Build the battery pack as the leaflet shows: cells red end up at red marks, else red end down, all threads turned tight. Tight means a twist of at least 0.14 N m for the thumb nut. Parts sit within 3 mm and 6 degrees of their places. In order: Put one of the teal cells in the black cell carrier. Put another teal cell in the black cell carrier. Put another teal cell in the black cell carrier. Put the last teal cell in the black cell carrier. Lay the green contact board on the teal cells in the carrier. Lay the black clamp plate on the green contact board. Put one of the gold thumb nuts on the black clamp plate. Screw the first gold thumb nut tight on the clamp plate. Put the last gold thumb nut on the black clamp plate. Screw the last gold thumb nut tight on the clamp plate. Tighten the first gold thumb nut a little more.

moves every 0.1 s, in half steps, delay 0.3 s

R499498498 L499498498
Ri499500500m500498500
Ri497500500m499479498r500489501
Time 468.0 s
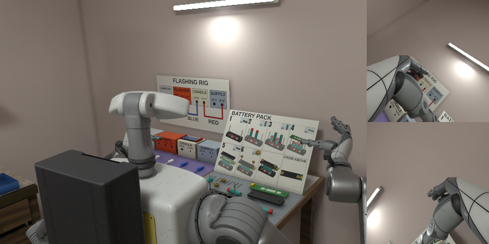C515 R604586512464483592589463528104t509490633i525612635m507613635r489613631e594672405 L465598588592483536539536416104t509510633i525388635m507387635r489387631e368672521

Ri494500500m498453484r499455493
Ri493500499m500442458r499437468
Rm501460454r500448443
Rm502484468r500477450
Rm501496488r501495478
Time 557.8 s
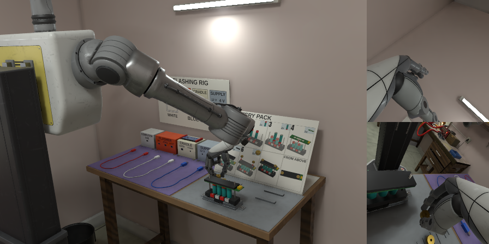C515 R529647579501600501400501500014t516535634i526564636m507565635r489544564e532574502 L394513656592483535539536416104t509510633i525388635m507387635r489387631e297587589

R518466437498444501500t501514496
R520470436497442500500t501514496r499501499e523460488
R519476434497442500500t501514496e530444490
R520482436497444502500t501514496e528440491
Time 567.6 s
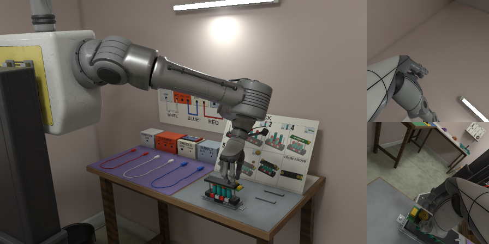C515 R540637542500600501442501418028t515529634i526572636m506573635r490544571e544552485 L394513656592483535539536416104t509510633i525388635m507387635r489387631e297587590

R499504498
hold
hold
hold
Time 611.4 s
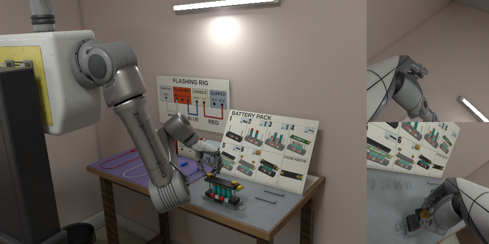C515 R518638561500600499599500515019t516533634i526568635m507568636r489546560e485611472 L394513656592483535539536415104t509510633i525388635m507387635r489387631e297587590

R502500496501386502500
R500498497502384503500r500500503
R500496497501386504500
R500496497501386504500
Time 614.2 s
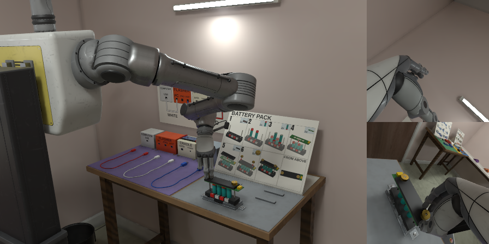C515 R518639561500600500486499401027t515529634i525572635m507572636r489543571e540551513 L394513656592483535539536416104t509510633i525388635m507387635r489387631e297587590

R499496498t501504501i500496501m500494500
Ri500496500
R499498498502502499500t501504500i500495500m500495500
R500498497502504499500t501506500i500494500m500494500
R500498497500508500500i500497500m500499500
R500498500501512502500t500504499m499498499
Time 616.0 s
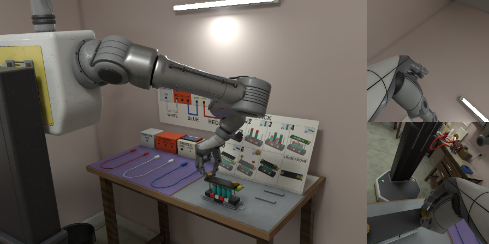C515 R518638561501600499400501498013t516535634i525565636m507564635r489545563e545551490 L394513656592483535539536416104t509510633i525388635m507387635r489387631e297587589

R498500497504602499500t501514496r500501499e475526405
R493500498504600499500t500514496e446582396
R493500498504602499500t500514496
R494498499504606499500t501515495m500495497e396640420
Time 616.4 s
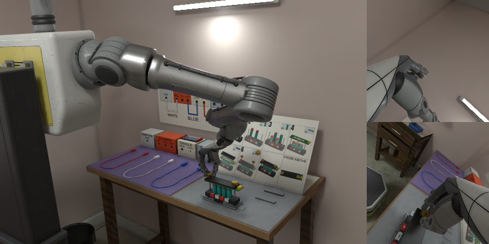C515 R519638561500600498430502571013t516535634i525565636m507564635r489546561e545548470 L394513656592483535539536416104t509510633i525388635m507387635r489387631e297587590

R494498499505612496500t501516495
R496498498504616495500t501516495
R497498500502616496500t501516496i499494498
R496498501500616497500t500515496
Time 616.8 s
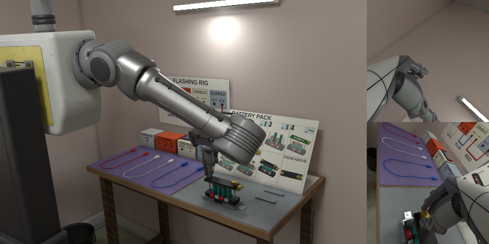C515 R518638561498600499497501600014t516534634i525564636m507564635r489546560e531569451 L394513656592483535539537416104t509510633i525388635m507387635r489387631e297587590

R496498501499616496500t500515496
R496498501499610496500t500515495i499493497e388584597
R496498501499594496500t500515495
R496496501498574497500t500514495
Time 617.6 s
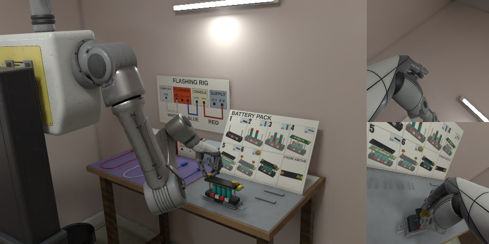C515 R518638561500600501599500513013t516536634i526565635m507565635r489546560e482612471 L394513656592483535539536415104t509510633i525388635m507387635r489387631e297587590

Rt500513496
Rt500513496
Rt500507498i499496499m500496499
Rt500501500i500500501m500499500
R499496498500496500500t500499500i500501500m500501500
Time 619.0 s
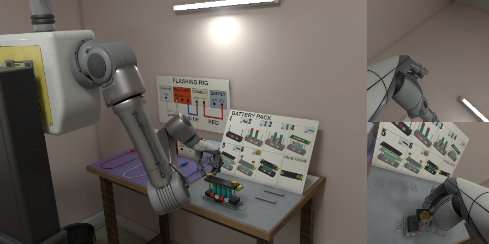C515 R518637561501600500594500535027t515530634i526572635m507572635r489545563e485611469 L393513656592483535539536415104t509510633i525388635m507387635r489387631e297587590

R500498497501384502500
R499498498502384503500r500500501
R502496499501388504500
R503496498501392504500
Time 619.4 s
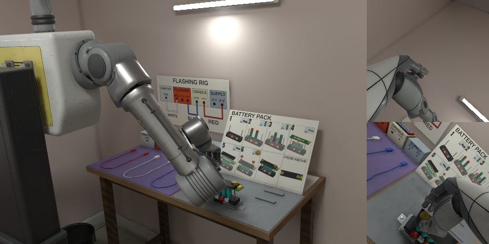C515 R518638561501600499541500591027t515529634i526572635m507572635r489543570e506595451 L394513656592483535539536416104t509510633i525388635m507387635r489387631e297587590

R506496495501398504500
R508494497500402503500
R506492498500402503500e542442588
R500492500498394504500
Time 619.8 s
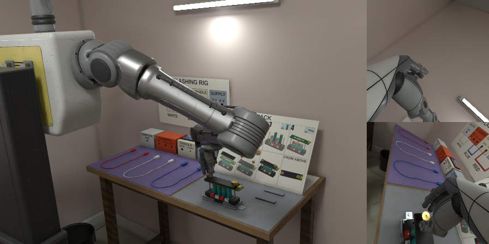C515 R518638561502600500462501593027t515529634i526572635m507572635r489543571e534565453 L394513656592483535539536416104t509510633i525388635m507387635r489387631e297587590

R496494501498388504500
R497494502497384502500
R497496502497384502500
R497496502496384501500
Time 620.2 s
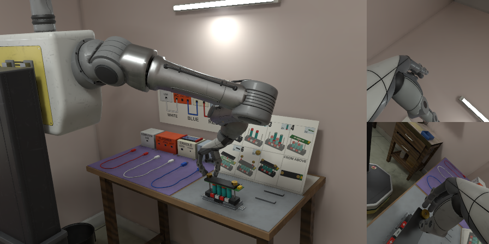C515 R519638561502600501410501543027t515529634i526572635m507572635r489543571e544551470 L394513656592483535539536416104t509510633i525388635m507387635r489387631e297587590

R496496501497384500500e489504607
R498496501496386498500
R500496500498388497500
R500498500498398497500
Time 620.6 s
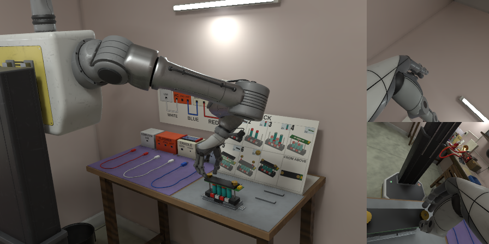C515 R518637561500600502408500461027t515529634i526572635m507572635r489543571e544554491 L394513656592483535539536416104t509510633i525388635m507387635r489387631e297587590

R497498500498414497500
R499500498498438497500e491494539
R499502498499458498500e496484532
R502504499499476498500
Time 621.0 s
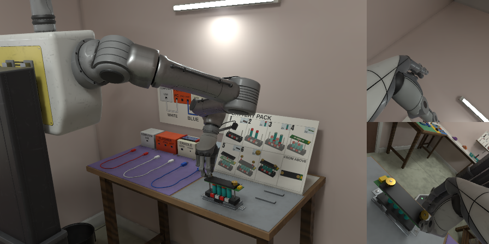C515 R518637561500600501460501408027t515529634i526572635m507572635r489543571e541554506 L394513656592483535539536416104t509510633i525388635m507387635r489387631e297587590

R499504498e499490518
R499502498500498500500e499490513
hold
hold
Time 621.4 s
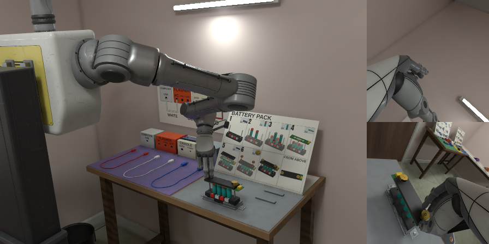C515 R518638561500600500486500401027t515529634i526572635m507572635r489543571e541551512 L394513656592483535539536416104t509510633i525388635m507387635r489387631e297587589

hold
Rt501503500i500496500m499496500
Rt501505500i500495500m499495500
R500498497500502500500i500494500m500495500
Rt501504500i499494500m500495500
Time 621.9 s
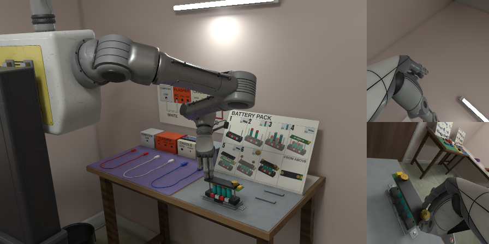C515 R518638561500600500486500401027t515529634i526572635m507572635r489543571e541550513 L394513656592483535539536416104t509510633i525388635m507387635r489387631e297587589

R500498497500504500500t501504500i499494500m500495500
R500498497498508501500t500500499i500499500m500499500
R499500498500514500500t500506498i499497498m500498498
R499500498500522500500t501512496i499495497m500496497r500500497
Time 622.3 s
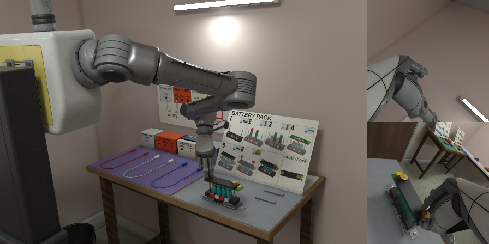C515 R518638561500600500485500401016t516534634i526566636m507566636r489543571e541550513 L394513656592483535539536416104t509510633i525388635m507387635r489387631e297587589

R500498497500538500500t501514496i499493498m500493497
R500498497500560500500t501513496i499493498m500494498r500500497
R500498497502584499500t501513497r500500497
R500498497502604499500t501513497r500500497
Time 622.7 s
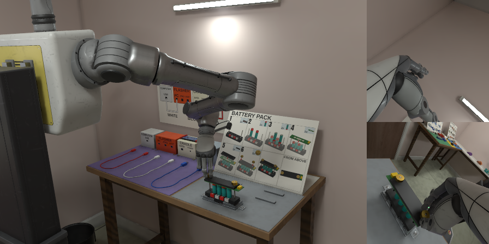C515 R518638561500600500472500404015t516535634i526565635m507565635r489543569e541550512 L394513656592483535539536416104t509510633i525388635m507387635r489387631e297587589

R502498496501612502500t501513496r500500497e517496428
R502498496501614502500t501513496r500501497
R500498497503616500500t501513496r500501497
R500498497503616500500t501513496r500501497
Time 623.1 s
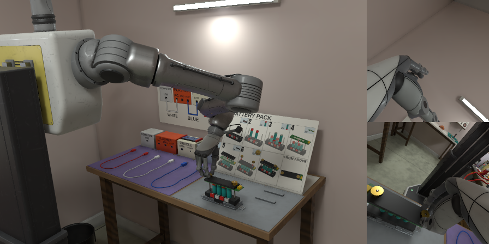C515 R518638561501600499420500440014t516535634i526565635m507565635r489543565e543551504 L394513656592483535539536415104t509510633i525388635m507387635r489387631e297587589

R499498496503616500500t501513496r500501498e505482399
R501500494503614500500t501513496
R501500494504610499500t500512496r500502499
R498500497504602499500t500512496e476526406
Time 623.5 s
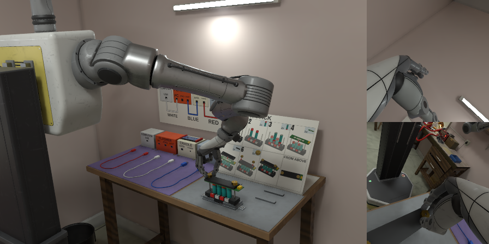C515 R518638561501600499402501519014t516535634i526565635m507565635r489544562e545550485 L394513656592483535539536416104t509510633i525388635m507387635r489387631e297587590

R494500499504598499500t500512497e447584397
R493500498504598499500t500512497
R494498499503604498500t501513496
R494500499503610498500t501513496e381654443
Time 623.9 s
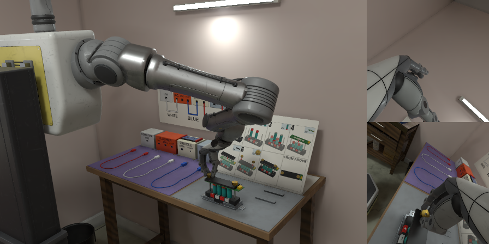C515 R519639561500600498443502582014t516535634i526565635m507565635r489546560e544549466 L394513656592483535539536415104t509510633i525388635m507387635r489387631e297587590

R497498500504614495500t501513496
R497498500502616496500t501514496m499496498
R497498500502618496500t500513496
R497498500499618496500t500513496
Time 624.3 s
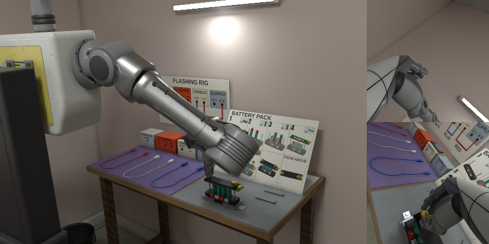C515 R518639560498600499516501599014t516535634i526564635m507565635r489547560e526574449 L394513656592483535539537416104t509510633i525388635m507387635r489387631e297587590

R497498500499610496500t500513496e389588596
R496498501499596496500t500513496
R497498500498576497500t500512496
R497498500498554497500t500512496
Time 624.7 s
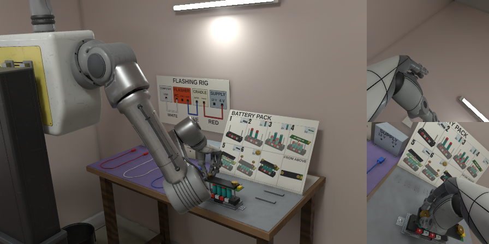C515 R518639560498600500584501554013t516535634i526565635m506565635r489547560e497602457 L394513656592483535539536416104t509510633i525388635m507387635r489387631e297587590

R497496500498534497500t500512496
R499496498t500512496
Rt500512496
Rt499512496
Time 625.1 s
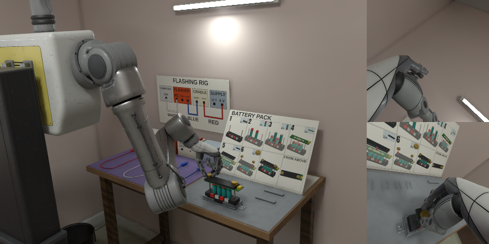C515 R518639560500600501600500508013t516536634i526565635m506565635r489547560e482612473 L394513657592483535539536415104t509510633i525388635m507387635r489387631e297587590

R500498500500500500500t499511496
Rt500506498i499496499m500497499
Rt500501500i500499500m500499500
R500496497500498500500t500499500i500501500m500501500
R500496497500494500500e512494493
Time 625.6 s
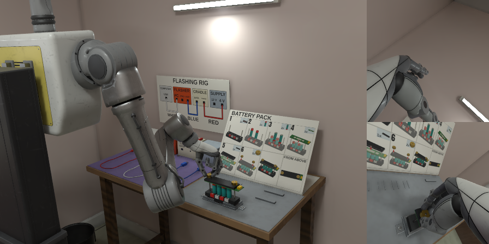C515 R518639561500600500600500504013t516536633i526565635m506565635r489547560e481613475 L394513656592483535539536416104t509510633i525388635m507387635r489387631e297587590

R499496498500490500500i500501500m500501500
R499496498500484500500t500499500i500501500m500501500
R500494497501470502500t499496500i500504500m500504500
R502494496501452502500t499496500m500504499
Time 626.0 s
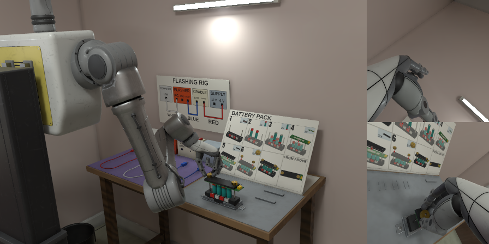C515 R518638561500600500600500506017t516534634i526567636m506567635r489547560e482612475 L394513656592483535539536416104t509510633i525388635m507387635r489387631e297587590

R500496497500430500500t500498500i500504500r500499502e566462427
R500498497500406500500t500499500m500502500r500499505
R502498496501390502500m501501501r500499506
R501498494501386504500i499501500r500499506
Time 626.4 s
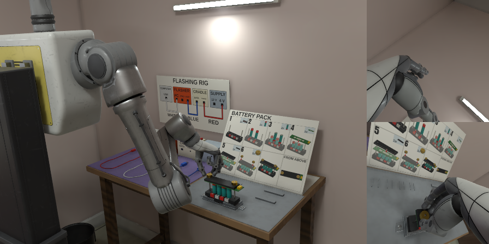C515 R518637561500600500596500527023t515531634i526570636m506570635r489547560e487610469 L394513657592483535539536415104t509510633i525388635m507387635r489387631e297587590

R501498494501386504500t500499501r500499505e631370446
R500498497502384503500r500498504
R502496499502386503500r500499503
R503496498501392504500
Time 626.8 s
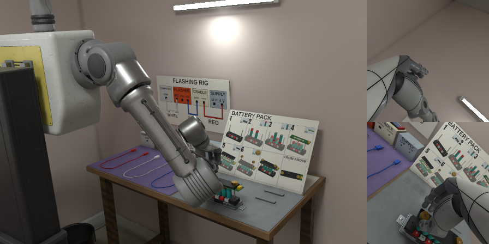C515 R518638561501600498553501585026t515530634i526572636m507572635r489545567e508594452 L394513656592483535539536416104t509510633i525388635m507387635r489387631e297587590

R505496496499398506500e598358577
R506496495501404504500
R505494496501404504500
R502492499498398504500
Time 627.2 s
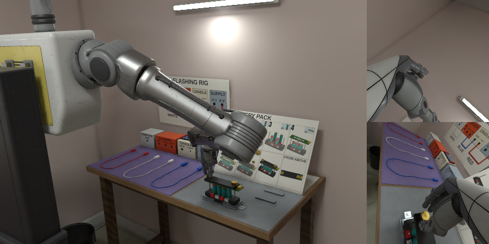C515 R518638561502600499473502596027t515529635i525573636m507572635r489543571e534563454 L394513656592483535539536416104t509510633i525388635m507387635r489387631e297587590

R496492501498390504500
R495494504498386504500
R497496502497384502500
R497496502496384501500
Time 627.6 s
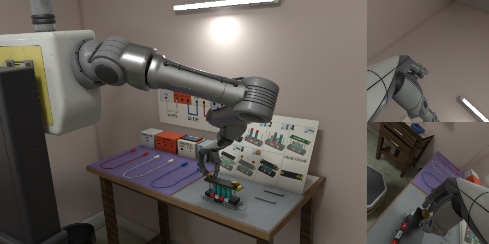C515 R519638560502600500416501555027t515529635i525573636m507572635r489544571e545548471 L394513656592483535539536416104t509510633i525388635m507387635r489387631e297587590

R497496500497386500500
R498496501497386500500
R497498500497386500500e484500589
R497498500496396498500
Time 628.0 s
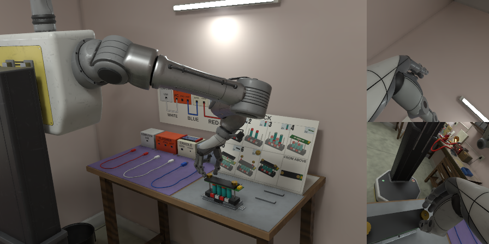C515 R518637561500600501403500475027t515529635i525573636m507572635r489544571e544552491 L394513656592483535539536416104t509510633i525388635m507387635r489387631e297587590

R499498498498410497500
R499500498499432498500
R499502498499454498500
R499502498499474498500
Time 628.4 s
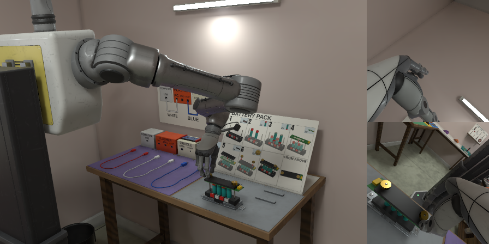C515 R518637561499600501450500413027t515529635i525573636m507572635r489544571e542552507 L394513656592483535539536416104t509510633i525388635m507387635r489387631e297587589

R500504497
R500504500
hold
R499500498500498500500
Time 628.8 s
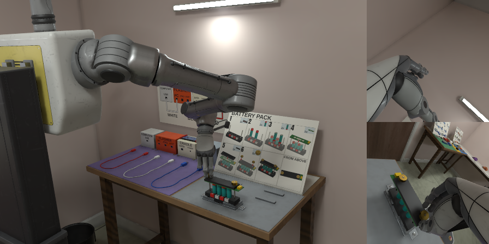C515 R518638561500600500485500401027t515529635i525573636m507572635r489544571e540552511 L394513656592483535539536416104t509510633i525388635m507387635r489387631e297587589

hold
hold
R500498497502502499500t500502500i500498500m500499500
Rt501505500i500495500m500495500
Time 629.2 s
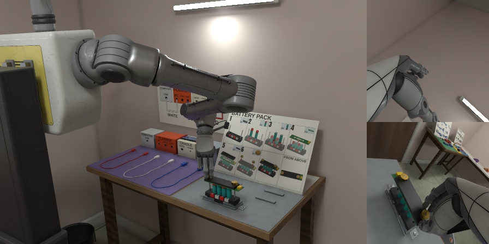C515 R518639561500600500486500401027t515529635i525573636m507572635r489544571e540553512 L394513656592483535539536416104t509510633i525388635m507387635r489387631e297587589

R500498497500502500500t501506500i500494500m500495500
R500498497500502500500t501506500i500494500m500495500
R499498498500506500500t500501500i500494500m500495500
R500498497500508500500i500496500m500494500
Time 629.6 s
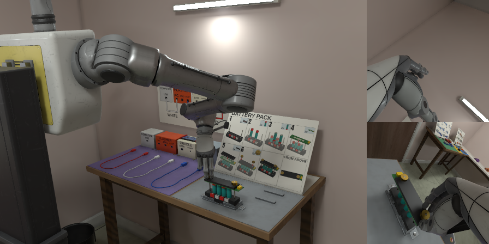C515 R518638561500600500486500401023t515531635i525571636m507571636r489544571e540553512 L394513656592483535539536416104t509510633i525388635m507387635r489387631e297587589

R500500497500512500500t501507498i500497499m500498499
R500500500502522499500t502514496i499496498m500497497r500500497
R500500500502540499500t502518494i499494497m499495496
R500498497500560500500t502516495r500500497
